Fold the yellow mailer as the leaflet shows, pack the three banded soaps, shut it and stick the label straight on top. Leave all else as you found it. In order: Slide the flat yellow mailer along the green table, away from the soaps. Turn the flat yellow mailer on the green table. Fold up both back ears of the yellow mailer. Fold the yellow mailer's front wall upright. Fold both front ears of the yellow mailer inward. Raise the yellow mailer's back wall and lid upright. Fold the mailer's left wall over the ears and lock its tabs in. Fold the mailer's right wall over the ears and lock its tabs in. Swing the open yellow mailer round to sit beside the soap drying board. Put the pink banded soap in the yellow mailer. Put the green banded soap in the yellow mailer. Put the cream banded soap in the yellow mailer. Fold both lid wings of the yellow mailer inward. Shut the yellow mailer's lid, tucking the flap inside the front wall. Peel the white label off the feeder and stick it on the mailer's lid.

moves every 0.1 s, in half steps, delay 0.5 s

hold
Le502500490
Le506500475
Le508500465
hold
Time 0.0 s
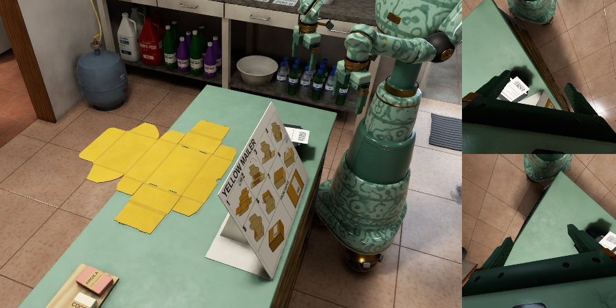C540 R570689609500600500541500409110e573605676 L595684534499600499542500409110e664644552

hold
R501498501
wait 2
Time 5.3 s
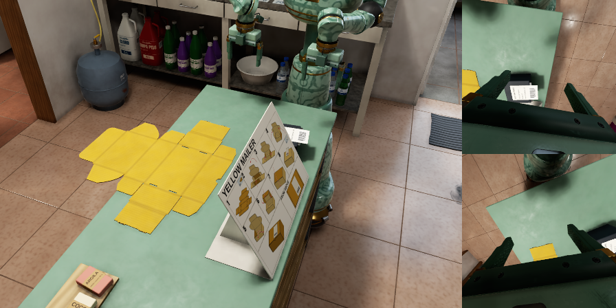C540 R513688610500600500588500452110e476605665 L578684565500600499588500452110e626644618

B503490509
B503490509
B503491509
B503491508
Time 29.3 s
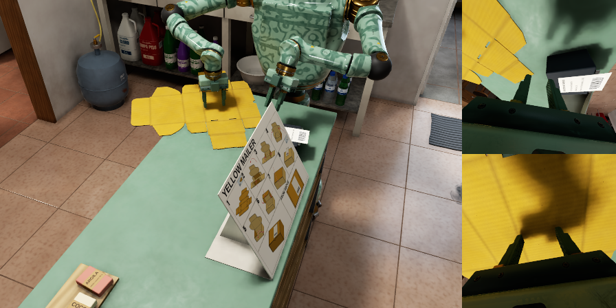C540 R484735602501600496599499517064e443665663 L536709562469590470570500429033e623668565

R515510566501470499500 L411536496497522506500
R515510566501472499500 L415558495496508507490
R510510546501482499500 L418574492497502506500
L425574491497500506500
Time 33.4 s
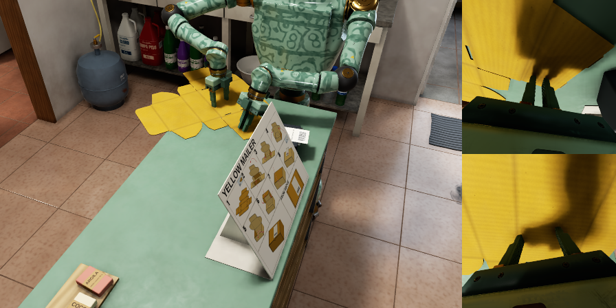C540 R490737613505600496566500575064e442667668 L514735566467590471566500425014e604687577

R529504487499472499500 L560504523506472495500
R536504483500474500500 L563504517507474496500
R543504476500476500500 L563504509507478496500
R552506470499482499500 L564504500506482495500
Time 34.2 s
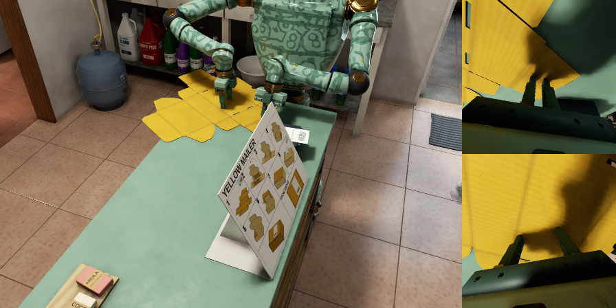C540 R498737610505600498533500594065e444669662 L537736576484594469589501455014e615690576

hold
R499500499
hold
hold
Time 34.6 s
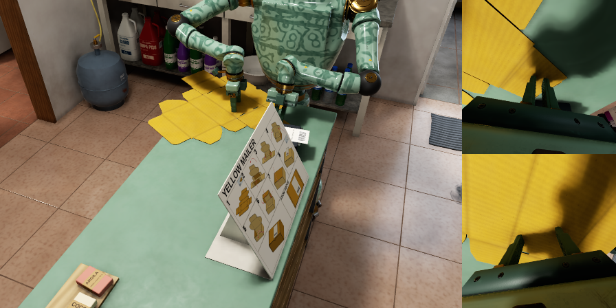C540 R507737606505600499525500597064e449671652 L549736575488595471593501462013e625690575

R529502487 L504502496
R552504476499500499500 L513506490501500499500
R544504480 L526506487503500497500
R521504491 L534506484506500497500
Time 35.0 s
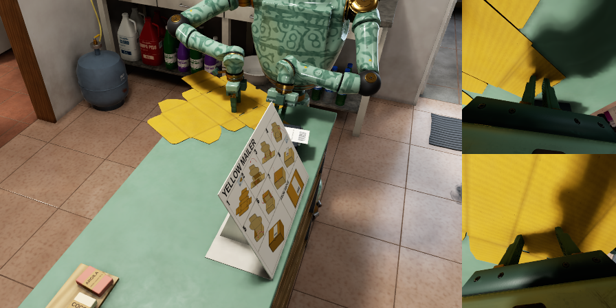C540 R507737605505600499525500597064e449671652 L547736575488595471593500462014e624690575

L526506487
L514506492
hold
hold
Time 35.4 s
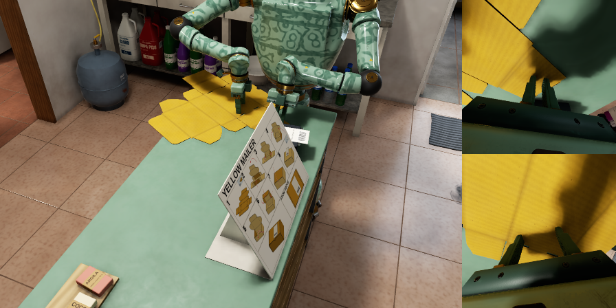C540 R513737603506600499525500597064e452672647 L548736574488595471592500462013e625690575

hold
R501506499 L503482494501506499514
L503460492503514500516
L500462492504524502500
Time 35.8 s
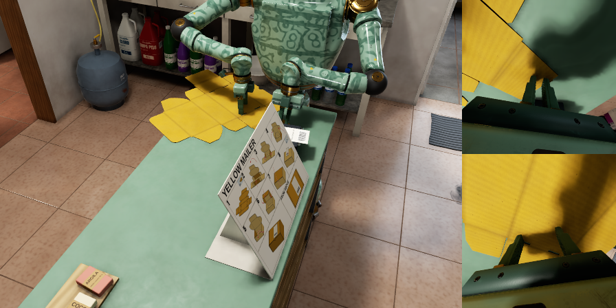C540 R514737602505600498525500597064e454672645 L552736572488596473592501462013e630689574

L497482494507534502503
L496494493510538502500
L497496491511538503500
L497498491511536503500
L497502494508534503503
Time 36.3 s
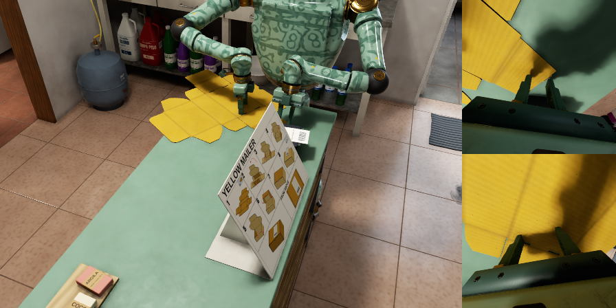C540 R514737602505600499525500597064e453672645 L553732572487596475591501458030e631686573

L497514494506528500500
L497526497501518499500
L497534500500510500500
L499532501
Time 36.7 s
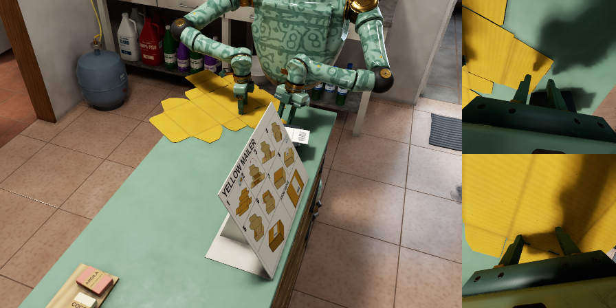C540 R514737602505600499525500597064e453672645 L552729570481597485577505436033e634685572

L500520500500500500500
L500508500
hold
hold
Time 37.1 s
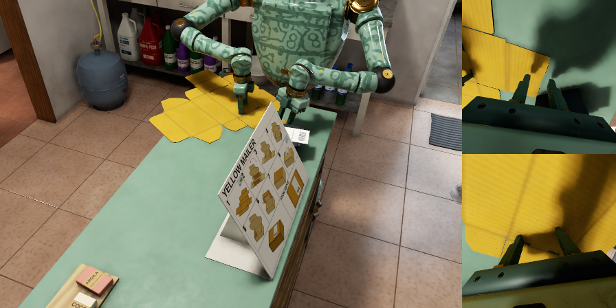C540 R514737602505600499525500597064e453672645 L551732569478597494562509422036e635686573

L491504511
L485504519
L484504521
L488502514
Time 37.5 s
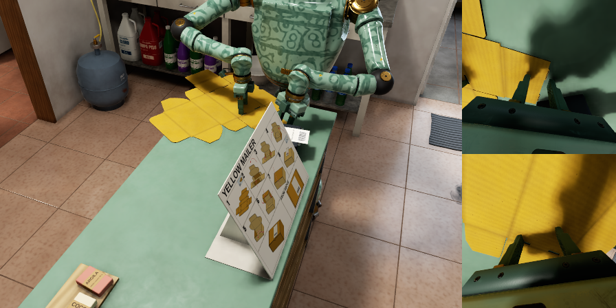C540 R514737602505600498525500597064e453672645 L551736569478597494561509421036e635689575

L488494514
L488484514
L490472512
L488466514e492492494
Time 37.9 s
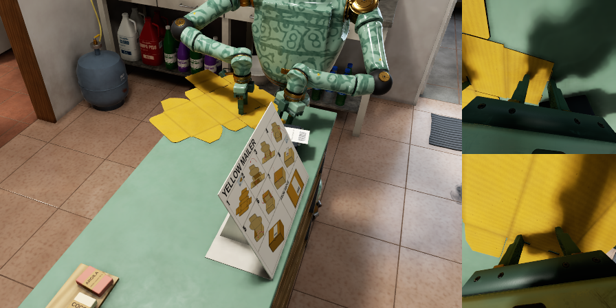C540 R514737602505600499525500597064e453672645 L550736571479597493561507421038e634689575

L485460517
L479454525507500504500
L474454533511500509500
L468458539515500513500
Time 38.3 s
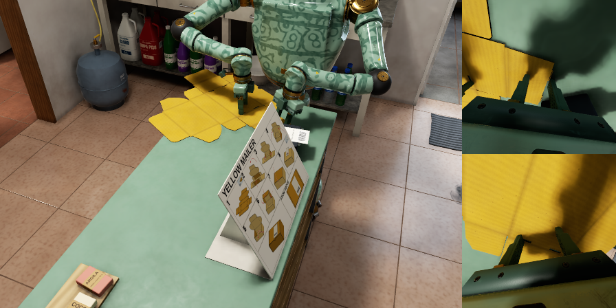C540 R514737602505600499525500597064e453672645 L549734572479598493561507421038e633688574

L468464539515500513500
L474470533514500512500
L500474500
L529482464499500499500
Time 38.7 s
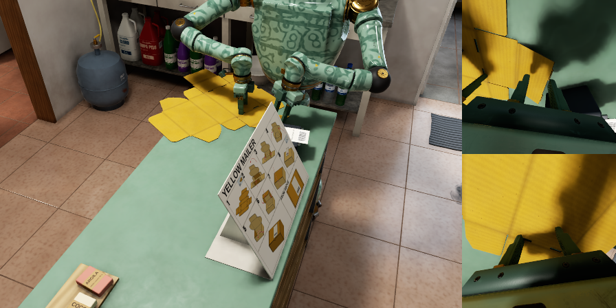C540 R514737602505600499525500597064e453672645 L547726575478597494561509422037e630685572

L544508445495500494500
L543538446493500493500
L534554457492500494500e528528518
L525560471
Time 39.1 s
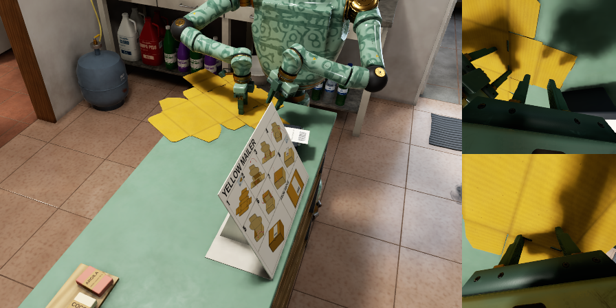C540 R514737602506600498525500597064e453672645 L541719582470595504560522423036e627683571

L512564486500500500500
L501560499503500503500
L490536512
L481504523
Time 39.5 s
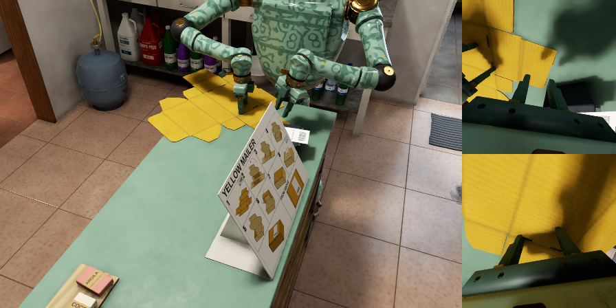C540 R514737602506600498525500597064e453672645 L549722571473596500561517422036e634682571

L481476526501500501500
L485460522504500502500
L485454519506500503500
L482458522507500504500
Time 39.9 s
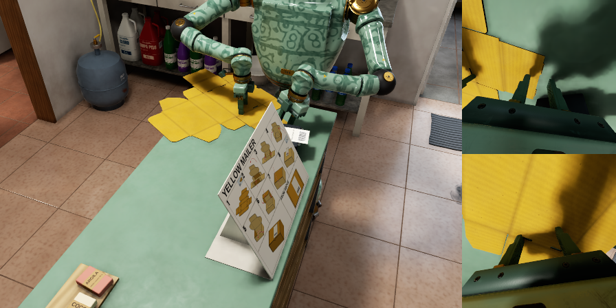C540 R514737602506600498525500597064e453672645 L551735569473596500560517422036e637689575

L479462525510500507500
L479468525511500509482
L487480515510500507500
L496492504508500506500
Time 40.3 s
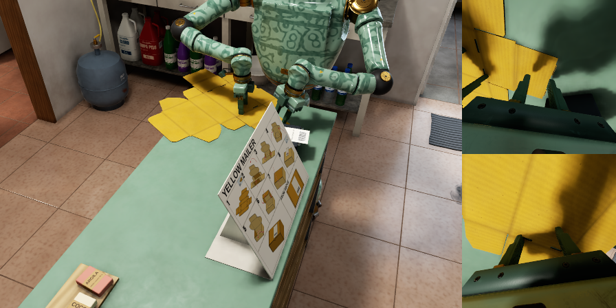C540 R514737602506600498525500597064e453672645 L547729574472596502560519422036e635689575

hold
hold
hold
L501500499500500500482
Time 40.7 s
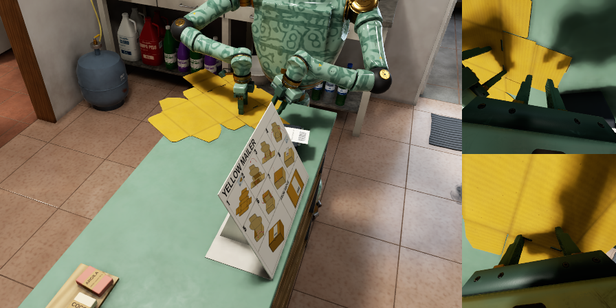C540 R514737602506600498525500597064e453672645 L543722579467594508559527424017e632686573

hold
hold
hold
hold
hold
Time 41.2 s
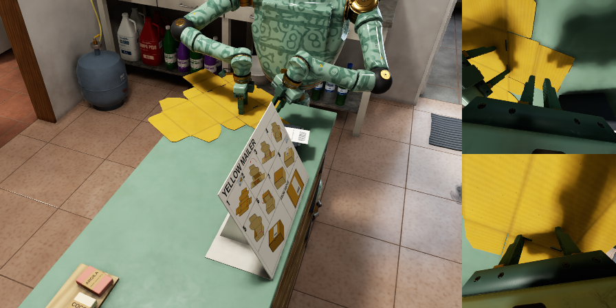C540 R514737602506600498525500597064e453672645 L543722579465593511559530425018e633686573

R500512500 L513512485490500493518
R500514500 L526524470481500485536
R500516500 L532530464477498481500e500500500
L526534467478498482500
L516544479486500488500
L507548490493500496500
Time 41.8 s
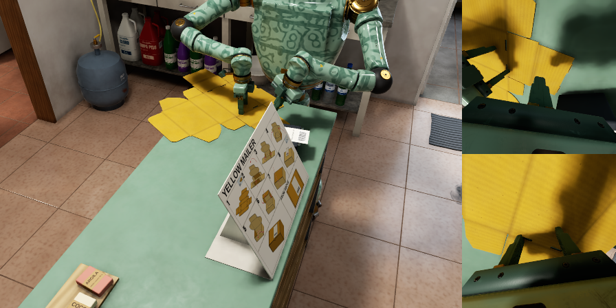C540 R514737602506600498525500597064e453672645 L543722579465593511559530425000e633686573

L501542499
L499530501
hold
L497504500
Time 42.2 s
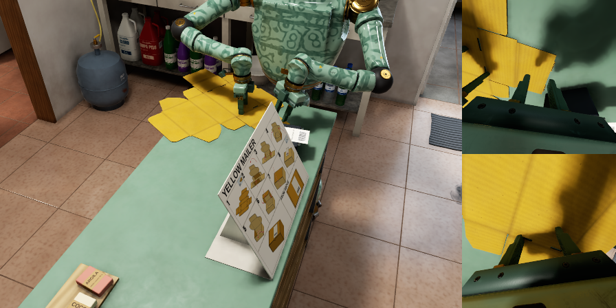C540 R514737602506600498525500597064e454672645 L549728573476597496562512422036e633686573

L491504508
L485504517
L484502518
L487500512
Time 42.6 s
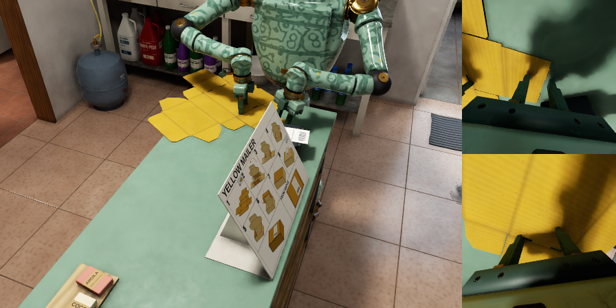C540 R514737602505600498525500597064e454672645 L550736572478597493562508422036e634690576

L488494514
L487484515
L485474517506502503507
L484466518
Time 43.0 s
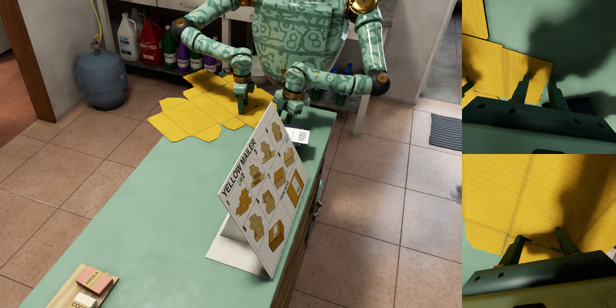C540 R514737602505600498525500597064e454672645 L549736573479597492562507422038e632690576

L478458523505502506500
L474454530507502507500
L466456537514502512500
L462462544519500515500
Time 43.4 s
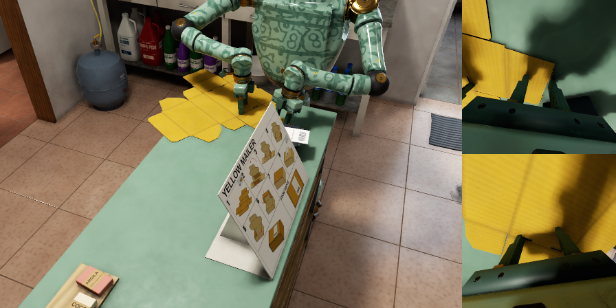C540 R514737602505600499525500597064e454672645 L549735573480598491562506422040e631690575

L456470552522500518500
L457480551519502518500
L484488515
L518498475506502503500e530506502
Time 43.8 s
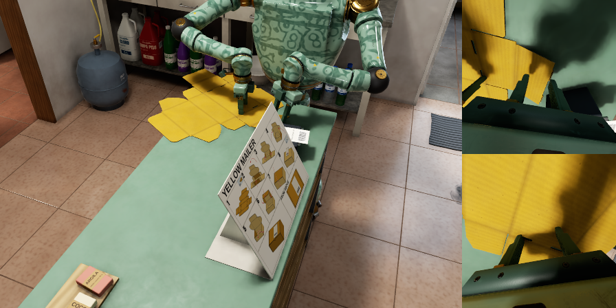C540 R514737602505600499525500597064e454672645 L547727575480598492562506422040e629685572

L535514453497500497500e535508505
L535528456493500496500
L532538459492500494500
L529538461493500493500
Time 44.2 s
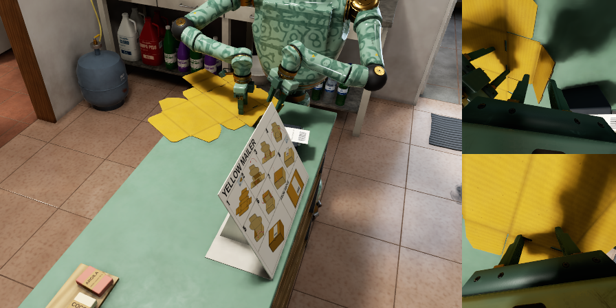C540 R514737602505600499525500597064e454672645 L541717583472596500561518423038e625682570

L518524475496500496500
hold
hold
hold
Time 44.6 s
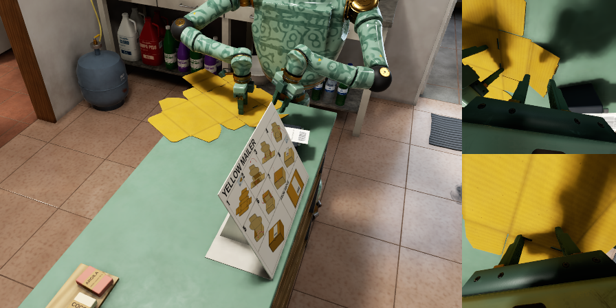C540 R514737602505600498525500597064e453672645 L546720576472596501561518423036e632684571

hold
L499500499
hold
hold
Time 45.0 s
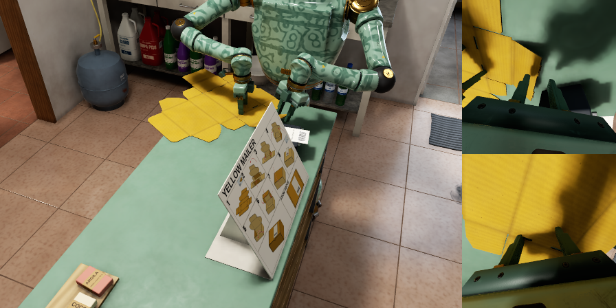C540 R514737602505600498525500597064e454672645 L551725571475597498561514422036e635685573

L496520498501498501500
L494540500503498503500
L496552501
R503516500 L496548504503500503500
L490528512
L482502522
L479476525501500501500
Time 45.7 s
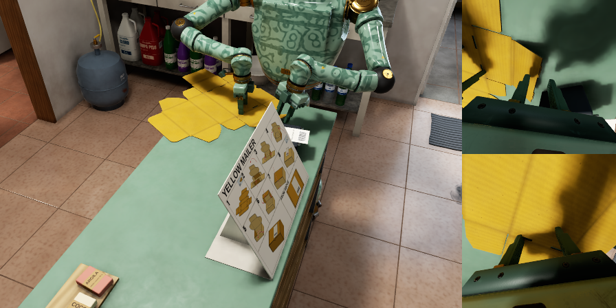C540 R514737602505600498525500597064e454672645 L550727571475597498562515423036e635686573

L479460525506500503500
L481458523507500504500
L480460522508500506500
L478464523510500507500
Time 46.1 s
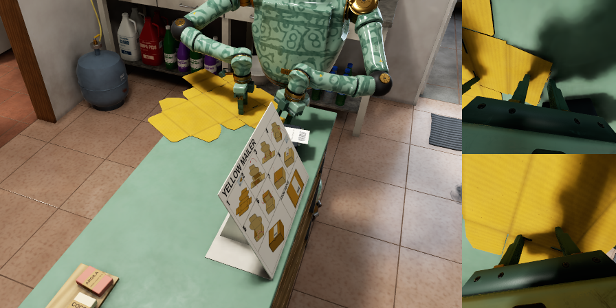C540 R514737602505600498525500597064e454672645 L548735573473596500561517423037e635691576

L478468523511500509482
L487480515510500507500
L496492504508500506500e505510506
L500500497504500504500
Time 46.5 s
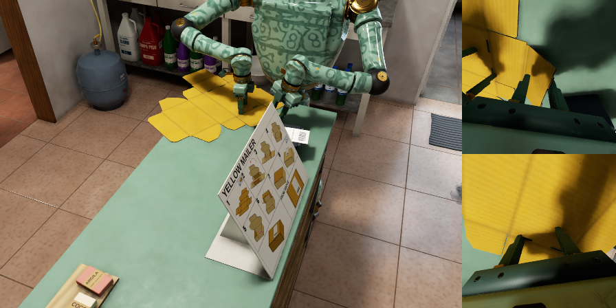C540 R514737602505600498525500597064e454672645 L544727578471596502561520424037e632689574

hold
hold
L501500499500500500481
hold
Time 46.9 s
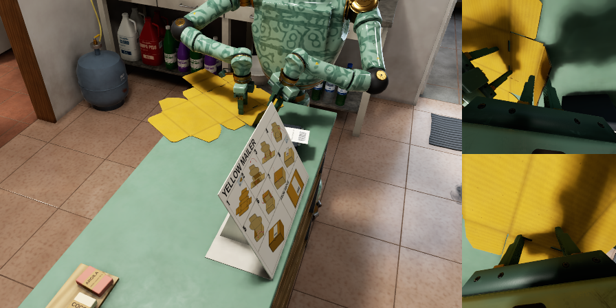C540 R514737602505600498525500597064e454672645 L541721582466594509560528425019e630687573

hold
hold
hold
hold
